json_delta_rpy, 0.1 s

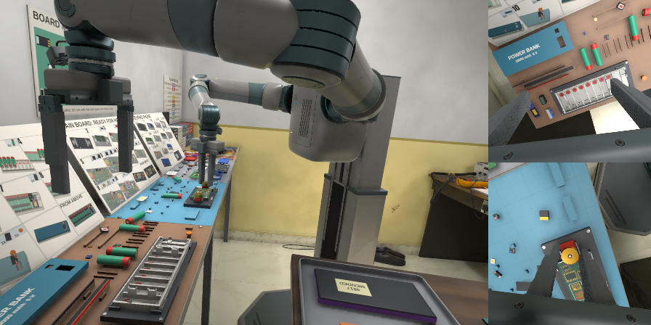R 443 -119 42, 0 0 -100, -72 69 0, 31. L 675 403 214, -1 0 -100, -47 -88 0, 128. Base. Camera 533 894 352, -22 -95 -21, -97 21 7

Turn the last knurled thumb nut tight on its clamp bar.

{"right": {"rotation": {"roll": 0.0, "pitch": 0.0, "yaw": 2.4}}}
